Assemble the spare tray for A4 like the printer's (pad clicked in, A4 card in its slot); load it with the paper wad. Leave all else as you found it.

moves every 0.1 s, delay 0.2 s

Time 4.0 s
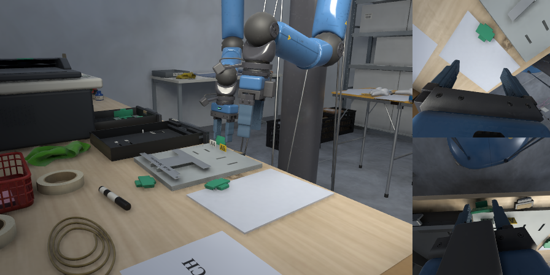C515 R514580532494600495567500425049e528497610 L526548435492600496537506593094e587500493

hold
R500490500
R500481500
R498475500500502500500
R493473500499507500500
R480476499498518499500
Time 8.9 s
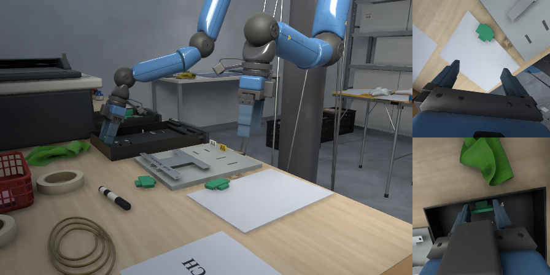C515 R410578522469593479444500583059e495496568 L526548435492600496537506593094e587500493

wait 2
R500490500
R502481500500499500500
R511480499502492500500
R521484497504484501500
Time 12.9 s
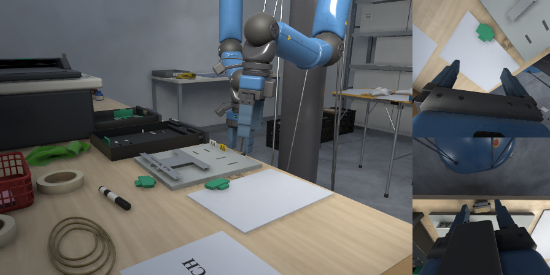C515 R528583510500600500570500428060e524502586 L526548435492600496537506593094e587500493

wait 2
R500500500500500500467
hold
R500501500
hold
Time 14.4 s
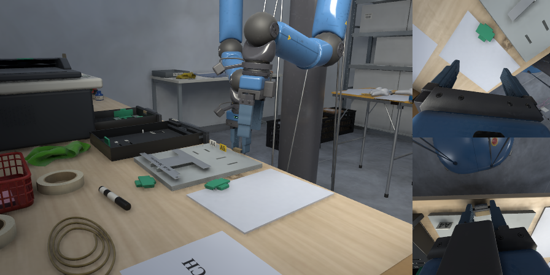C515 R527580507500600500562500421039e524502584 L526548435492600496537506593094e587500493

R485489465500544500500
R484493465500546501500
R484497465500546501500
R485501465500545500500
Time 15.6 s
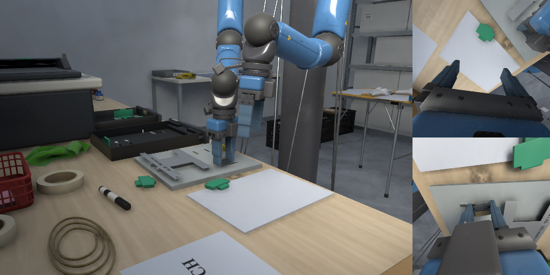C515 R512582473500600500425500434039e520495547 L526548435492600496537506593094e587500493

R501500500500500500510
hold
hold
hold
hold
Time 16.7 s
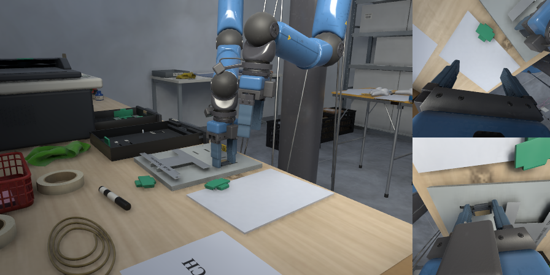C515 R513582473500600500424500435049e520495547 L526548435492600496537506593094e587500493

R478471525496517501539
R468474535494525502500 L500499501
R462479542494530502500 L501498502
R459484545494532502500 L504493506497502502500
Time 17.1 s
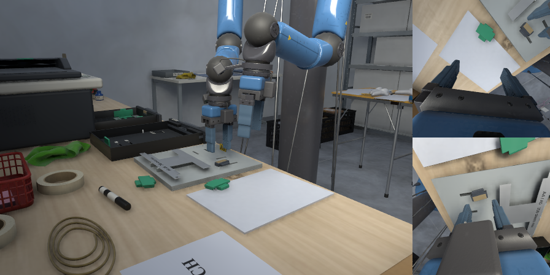C515 R507570478499600496416497445049e520498559 L526548435491600497537506593094e587500493

R458488546493533502500 L508487512495504503500
R458491547493534503500 L511482516494506504500
R458492548493534503500 L512480518493507505500
R457494548493533503500 L513481519492507506500
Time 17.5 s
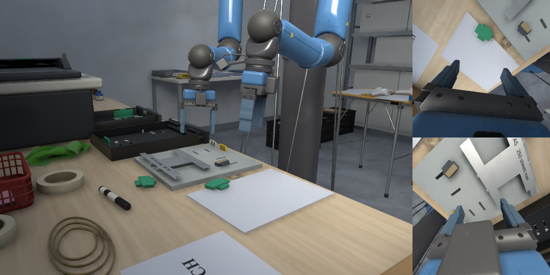C515 R490563497493599488401492490088e522502579 L527545438489599493539511591094e590501497

R456496547493533503500 L513481520492507506500
R456498548493534502500 L513483520492507506500
R456499548493534502500 L513486520492506505500
R456500549493534503500 L510494516494505504500
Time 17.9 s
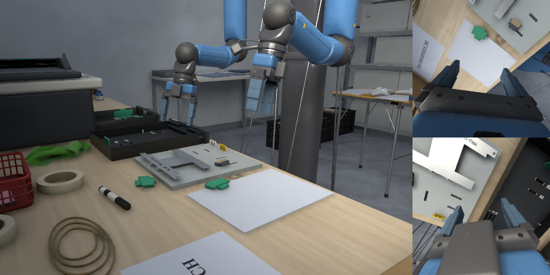C515 R469560520481597483411491545088e532501592 L533535447478596482548527583094e605501511

R457502549493534503500 L506501510496504503500
R460505546494532503500 L503502505
R464508541495528502500
R473510530496521502500
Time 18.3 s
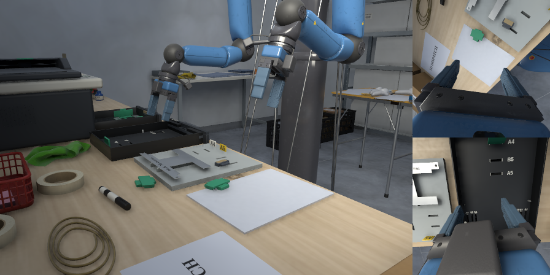C515 R452560538471594483439496579088e536500590 L537533453472593476552536578094e613499517

R483511519498513501500
R492507509499507501500
R498502503
hold
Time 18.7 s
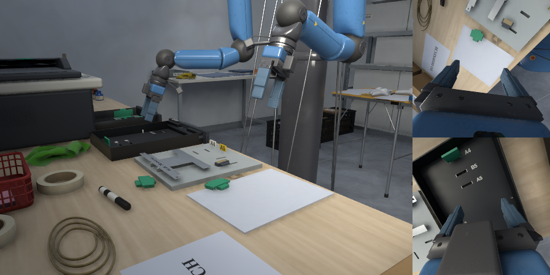C515 R440564552465593488468501595088e535501587 L537533453471593476552536577094e614499517

hold
B500501501
B502507505
B506519514
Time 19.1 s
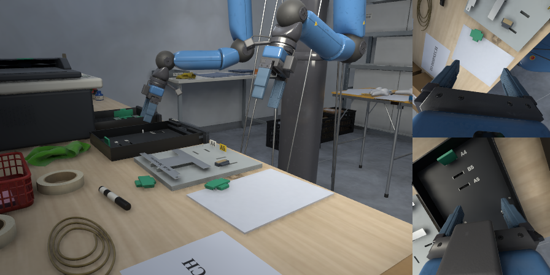C515 R440564552464593488469500595088e535501587 L537533453471593476552536577094e614499517

B510533524
R502498496501500500500 B513544533
B514553538
B515557542
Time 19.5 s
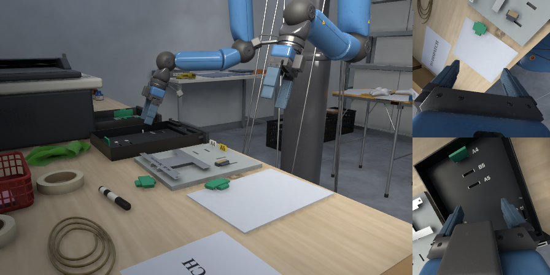C515 R444565537465593485464501593088e539501572 L547532444473593474548537580094e622499508

B515558543
B514554540
B513547535
B511537529
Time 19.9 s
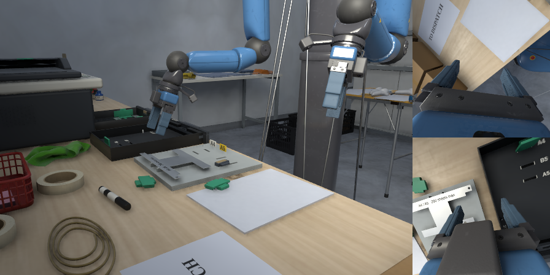C515 R462564496467593482453500588088e551501545 L576533416476593471537536586094e641499492

B507526521
B504513511
hold
hold
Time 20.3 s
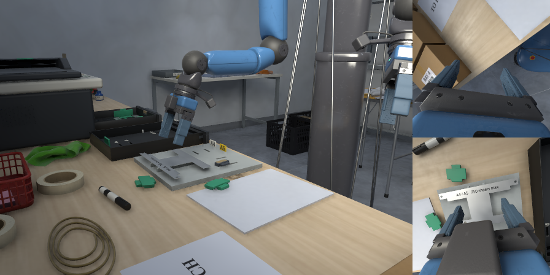C515 R475564473468593480446500584088e557501531 L594534403478593470530536588094e651499485

hold
hold
hold
hold
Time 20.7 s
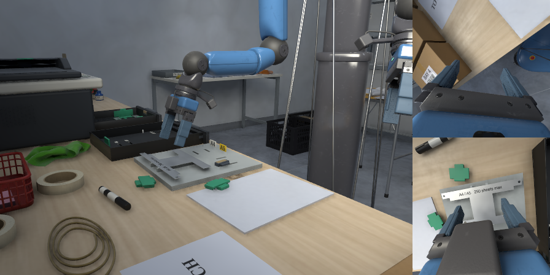C515 R473565474469593479446501584088e557501532 L593533404479593469530536588094e651499485

hold
hold
hold
R499502501
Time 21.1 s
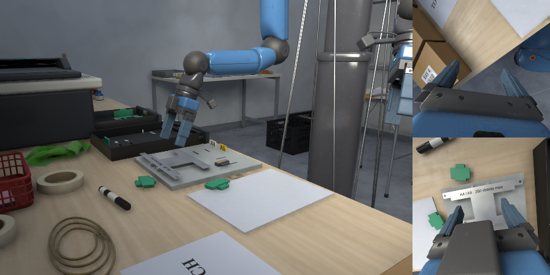C515 R474564473468593480446500584088e557501532 L594533403478593469530536588094e651499485

R500510500
R501519499
R501524500
R500525500
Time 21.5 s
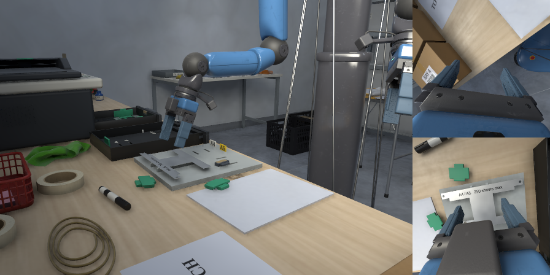C515 R474566474469593479446500584088e557501532 L593533404479593469530536588094e651499485

R500521501500500499500
R500516501
R500508500
R500502500
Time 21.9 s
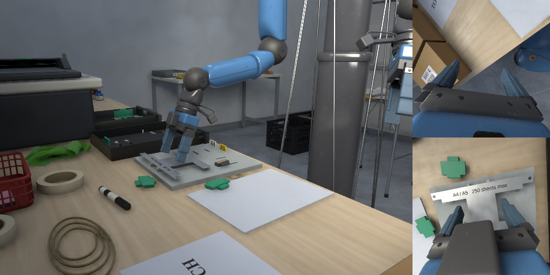C515 R474577474469593480446501584088e555501530 L594533403479593469530536588094e651499485

hold
R500500500500500500471
hold
hold
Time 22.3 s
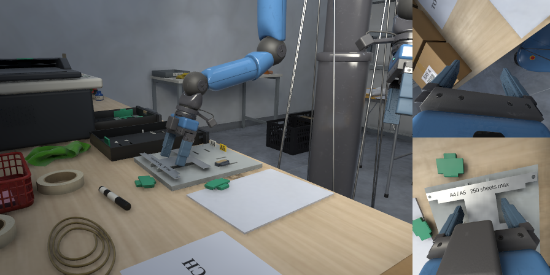C515 R474579474469593480446501584088e554501530 L594533404479593469530536588094e651499485

R500500500
hold
hold
hold
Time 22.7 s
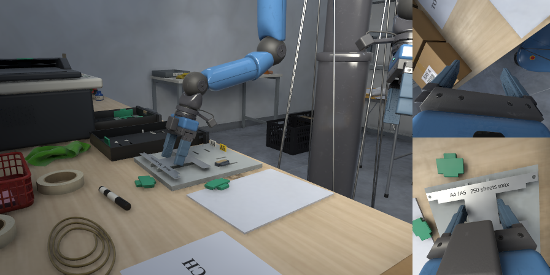C515 R474579474470593479446501584071e554501530 L593533404479593469530536588094e651499485

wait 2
R497490503501500500500
R493481509
R484477524501500499500
R476479539502501498500
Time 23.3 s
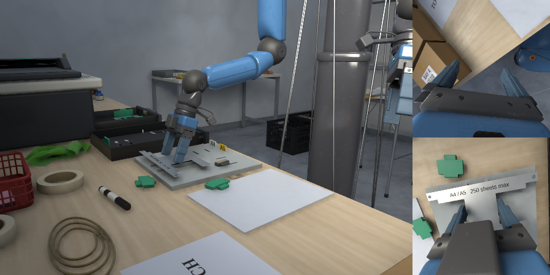C515 R472575475470593480446500584071e555501530 L593533404479593469530536588094e651499485

R472483549502501498500
R473487555502501498500
R477492559502500498500
R480494561501500498500
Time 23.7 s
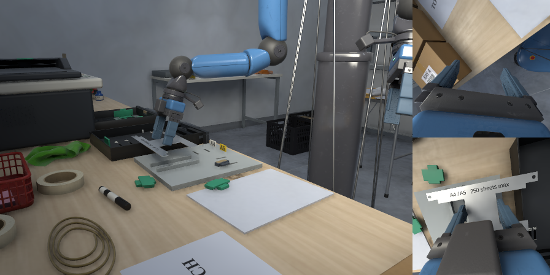C515 R463568492472594482446500584071e555501527 L594533404479593469530536588094e651499485

R485496562
R490498563500500500500
R495501564499499501500
R500504564499499502500
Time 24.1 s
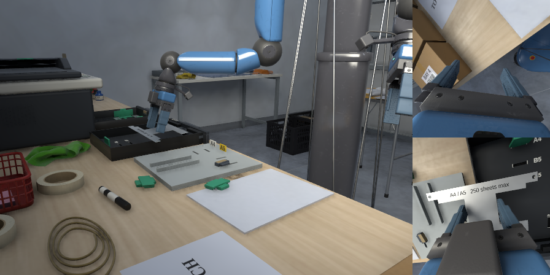C515 R455566519474595482446501584071e550502525 L593533404479593469530536588094e651499485

R506507561499499503500
R511509554499499503500
R510511540500499503500
R508513524500500502500
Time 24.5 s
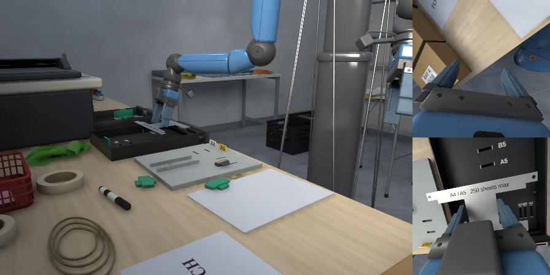C515 R455568546472594479444502583071e545502525 L593533404479593469530536588094e651499485

R505509511
hold
hold
hold
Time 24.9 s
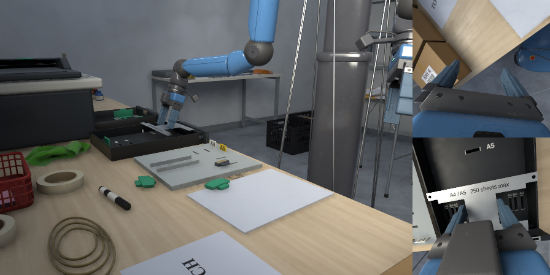C515 R458572555469593478444501583071e543502527 L593533404479593469530536588094e651499485

hold
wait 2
R500505500
R501510500
R501513501
